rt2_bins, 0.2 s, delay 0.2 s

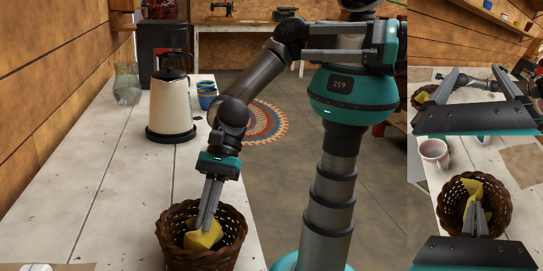R 570 -27 77, 62 22 -75, 33 -94 0, 2. L 356 45 402, 32 -95 -7, -87 -32 37, 80. Camera 984 353 507, -68 -62 -40, -68 74 0

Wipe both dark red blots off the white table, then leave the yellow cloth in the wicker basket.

0 128 128 127 128 128 128 237 128 128 128 128 128 128 0
